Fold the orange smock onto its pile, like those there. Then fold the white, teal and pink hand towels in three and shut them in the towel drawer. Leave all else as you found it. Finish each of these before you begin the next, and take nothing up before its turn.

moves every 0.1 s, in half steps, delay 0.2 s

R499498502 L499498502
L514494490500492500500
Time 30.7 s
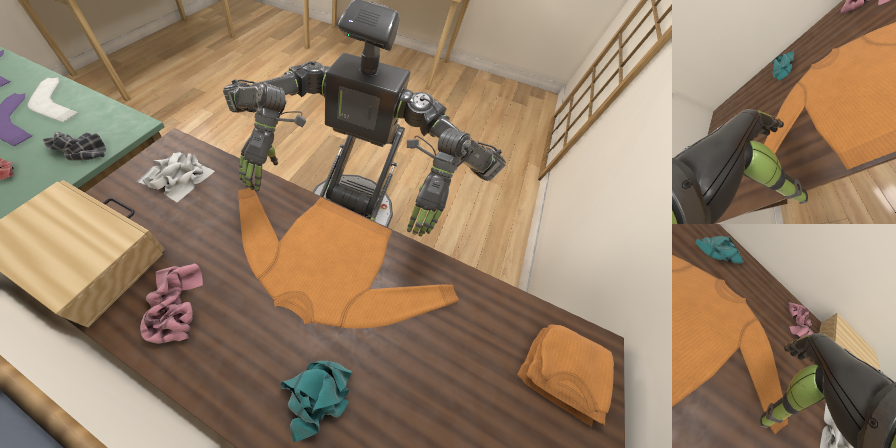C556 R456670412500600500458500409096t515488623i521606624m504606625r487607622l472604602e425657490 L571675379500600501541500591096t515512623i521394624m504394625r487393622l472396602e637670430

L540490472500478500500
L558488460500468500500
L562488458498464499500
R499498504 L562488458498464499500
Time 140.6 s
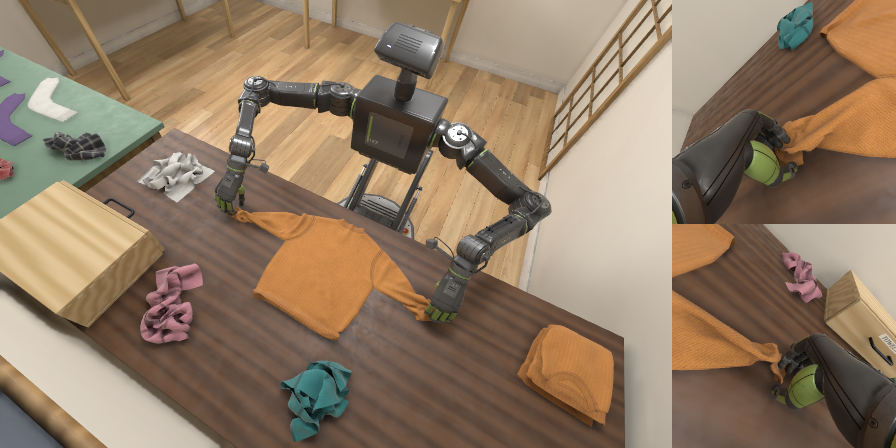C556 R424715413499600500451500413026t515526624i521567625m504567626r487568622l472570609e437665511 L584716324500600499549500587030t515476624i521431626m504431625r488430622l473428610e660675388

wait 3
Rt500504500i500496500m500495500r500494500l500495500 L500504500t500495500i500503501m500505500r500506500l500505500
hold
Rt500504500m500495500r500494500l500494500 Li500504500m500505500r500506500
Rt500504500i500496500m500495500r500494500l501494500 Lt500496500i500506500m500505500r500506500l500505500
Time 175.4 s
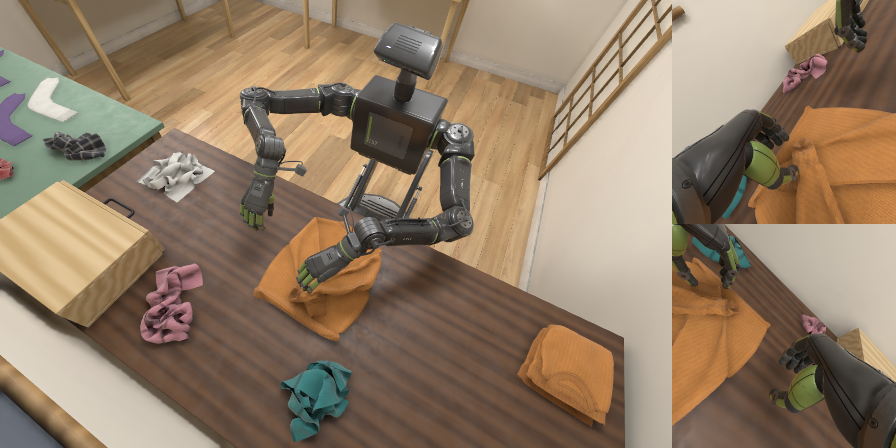C556 R458688382499600498463498407040t515520624i521574625m504574625r488575622l472577609e442654477 L497696339479597490588523541040t515481624i521426625m504425626r488425621l472423609e597676373

R555498527507494497500 L581474538509488484500e553474494
R555500527507494497500 L576482542509488487500
R555500527507496497500 L573492545509486487500
R555502527507496497500 L572498547508486489500
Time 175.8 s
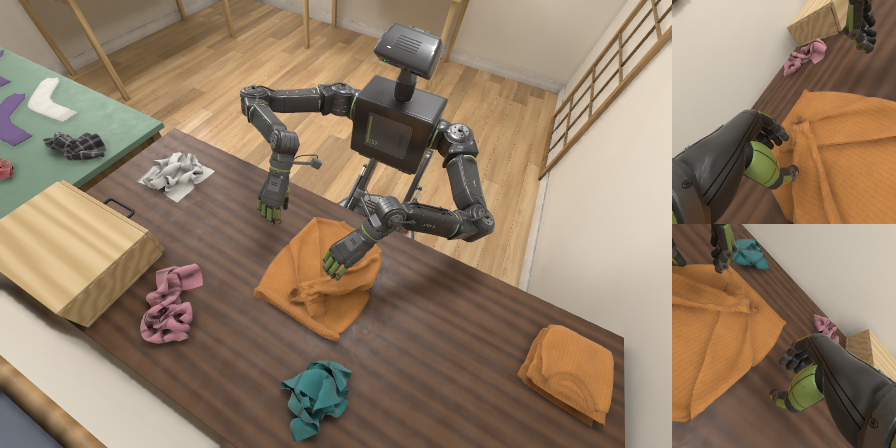C556 R470688388501600503467503406040t515520624i521574625m504574625r488575622l472577609e442653478 L515691347491599494585511551040t515481624i521426625m504425626r488425621l472423609e610672371

R553502526506494499500 L569500547508486489500
R553502526506494499500 L568504549509486487500
R553504526507496497500 L568504549511488488500
R556504525507496497500 L568504549510488490500
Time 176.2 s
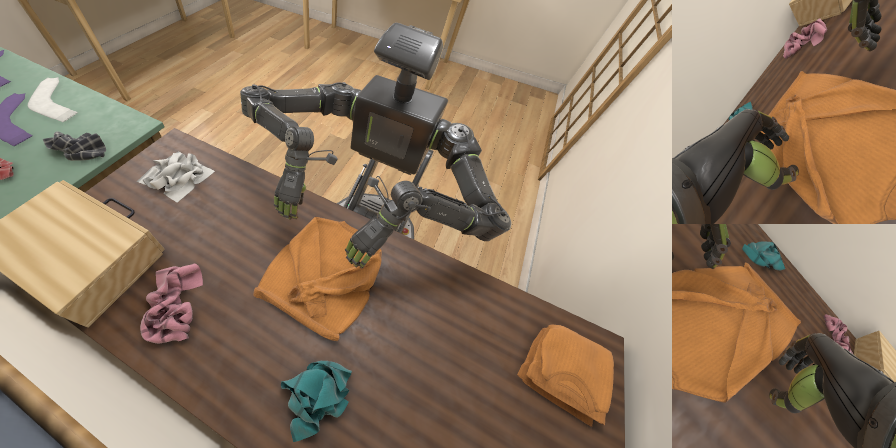C556 R481689394502600507471507405040t515520624i521574625m504574625r488575622l472577609e443652476 L530690357499600499579501561040t515481624i521426625m504425626r488425621l472423609e621670371

R554502524506496499500 L568504549508488489500
R556500525504494498500e510486483 L568502549508486489500e543488509
R549502525504496498500 L563502545510488490500
R530502517503498500500 L541500529507492493500
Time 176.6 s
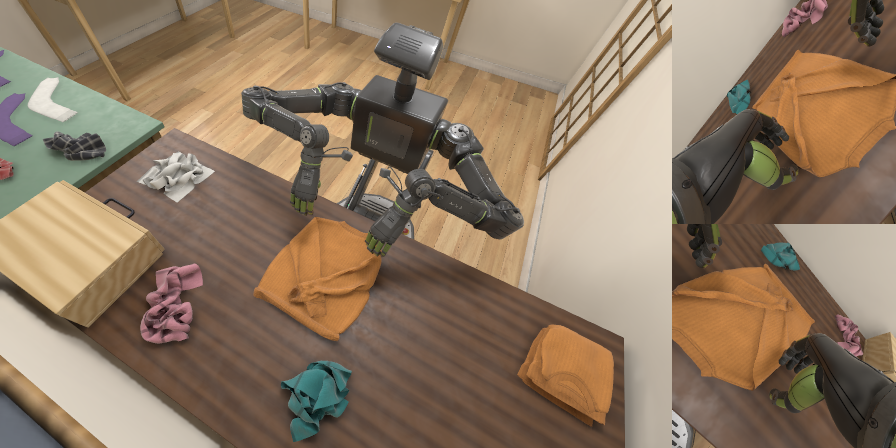C556 R495690400503599512475512404040t515520624i521574625m504574625r488575622l472577609e445650472 L547692368507600506572490569040t515481624i521426625m504425626r488425621l472423609e633669373

hold
hold
hold
hold
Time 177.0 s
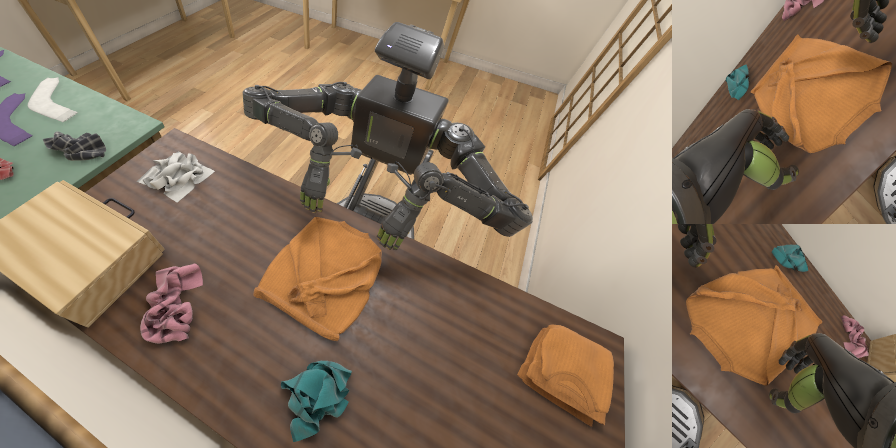C556 R499691402503599513475514404040t515520624i521574625m504574625r488575622l472577609e446649470 L552692372510599510569486571040t515481624i521426625m504425626r488425621l472423609e636668374

hold
L500498503
R500498503 L498498503
hold
hold
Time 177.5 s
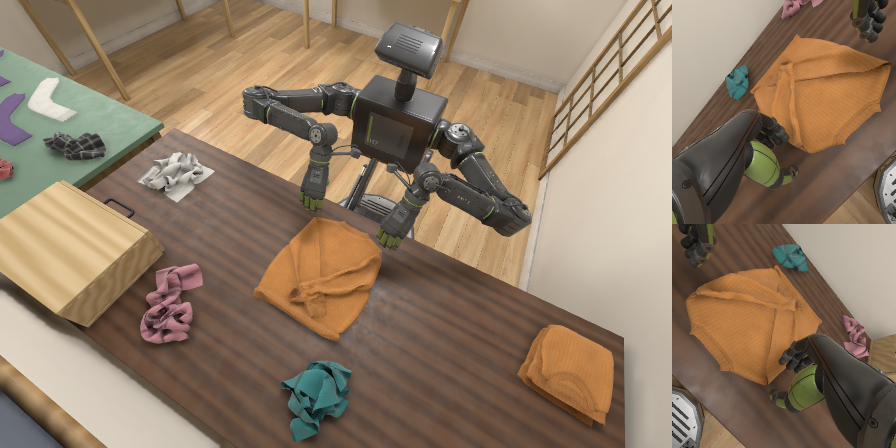C556 R499691402503599513475514404040t515520624i521574625m504574625r488575622l472577609e446649470 L552692372510599510569486571040t515481624i521426625m504425626r488425621l472423609e635668374

hold
R509518504501492498500 L495518511500508500500
R517540504503482500500 L488540521501518498500
R521550505504480501500 L485552524502522497500
R522548504503480500500 L484550523501520498500
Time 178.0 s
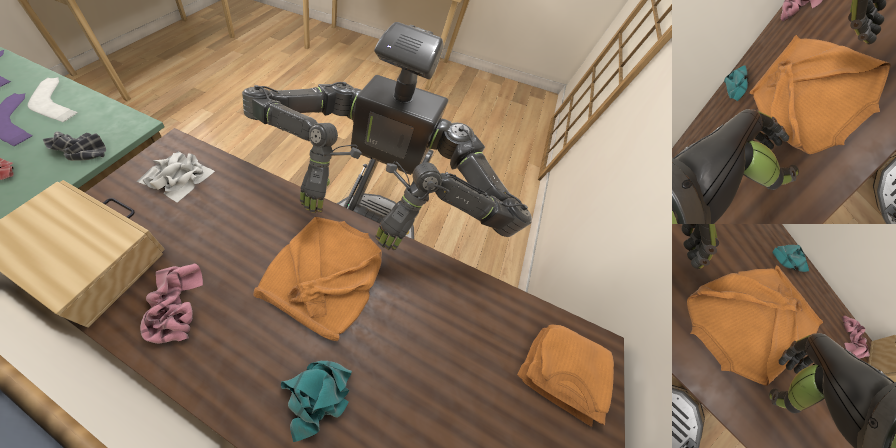C556 R500694402503599514479515403040t515520624i521574625m504574625r488575622l472577609e445651470 L551695374510599510572486568040t515481624i521426625m504425626r488425621l472423609e635670374

R519546504504480498500 L485548521501520498500
R517544504503480500500 L489544519501518498500
R512538504 L492536514501512498500
R508532503500496500500 L496530509
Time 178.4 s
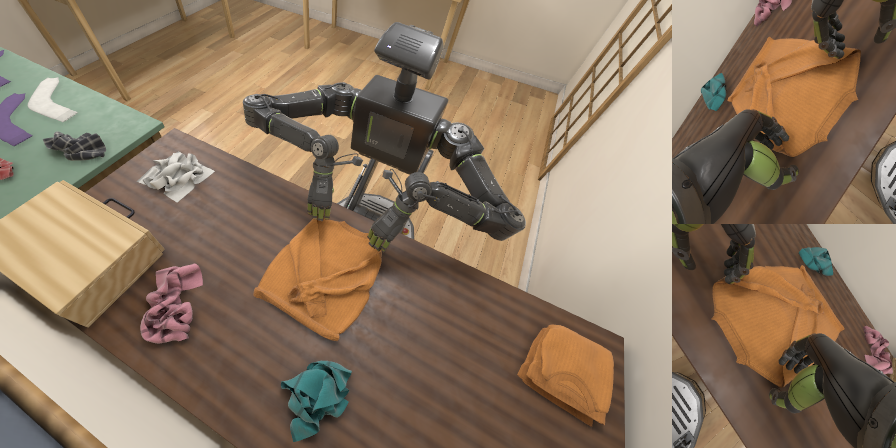C556 R503703403501599517493517402040t515520624i521574625m504574625r488575622l472577609e445656468 L548705377513599509580484557040t515481624i521426625m504425626r488425621l472423609e634675374

R503528502 L498526503
R502522501 L499524502
R500512503 L502514501
R500504503
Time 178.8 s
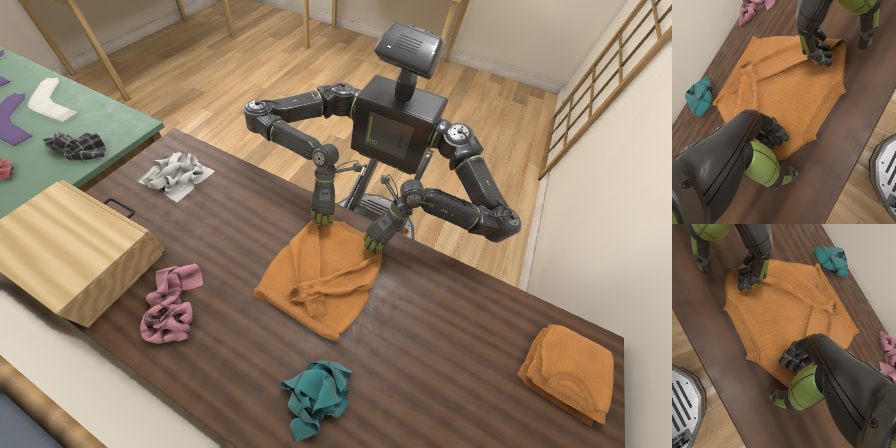C556 R505712403500598518498518402040t515520624i521574625m504574625r488575622l472577609e445661467 L547713379515598509583483553040t515481624i521426625m504425626r488425621l472423609e634679375

hold
hold
hold
hold
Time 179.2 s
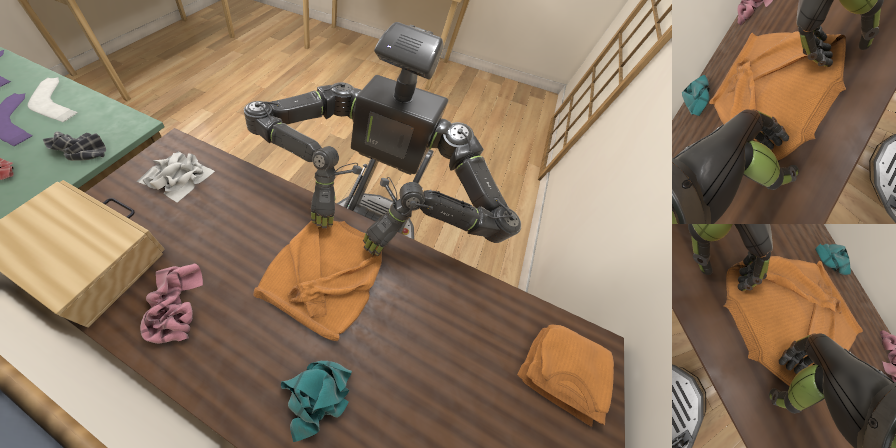C556 R505713403500598518498518402040t515520624i521574625m504574625r488575622l472577609e445661467 L547714379515598509583483553040t515481624i521426625m504425626r488425621l472423609e634679375

R500498500
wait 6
R499500502 L500500503
R499502502 L500502503
R500502503 L500502503
R500502503 L502502501
